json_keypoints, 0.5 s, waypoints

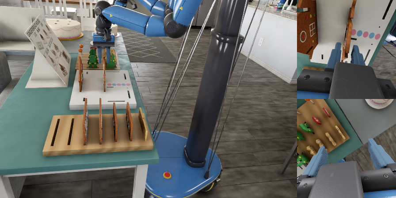R 414 -449 253, 28 -20 -94, -32 -94 10, 94. L 455 14 157, -1 0 -100, -100 -9 1, 26. Base. Camera 378 1033 549, -13 -86 -50, -99 10 9
{"right": {"points": [380.8, -425.7, 366.0, 432.1, -395.6, 247.2, 395.7, -502.9, 258.9]}, "left": {"points": [455.7, 14.8, 277.0, 432.2, 12.5, 157.1, 478.0, 16.4, 156.9]}, "base": [0.0, 0.0, 0.000]}

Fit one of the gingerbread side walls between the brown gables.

{"right": {"points": [380.7, -425.6, 366.1, 432.1, -395.5, 247.3, 395.6, -502.9, 259.0]}, "left": {"points": [438.7, 144.1, 294.3, 415.7, 142.6, 174.3, 461.5, 146.5, 174.3]}, "base": [0.0, 0.1, 0.000]}
